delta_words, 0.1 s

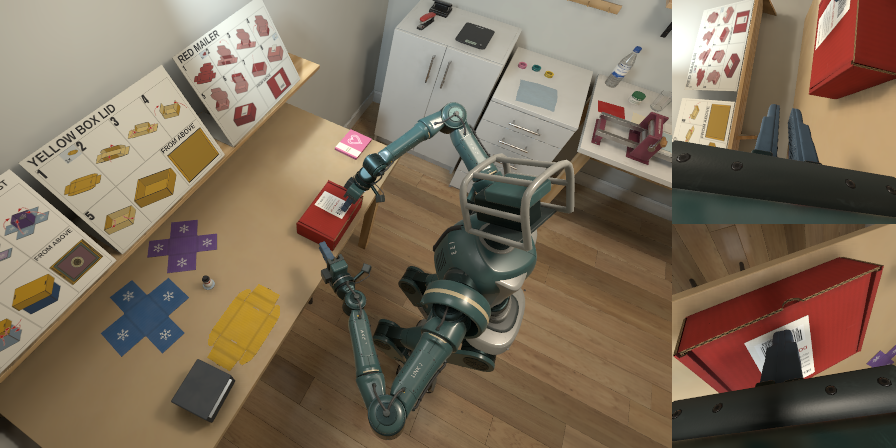R 96 1074 780, -39 90 -18, -44 -35 -83, 0. L 20 1012 577, -44 7 90, 2 100 -7, 12. Base. Camera 1957, 5 83 55, 100 -6 0

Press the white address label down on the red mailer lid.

R right 2 up 28 away 1 open 40 L left 4 up 8 near 6 open 40 B500500500
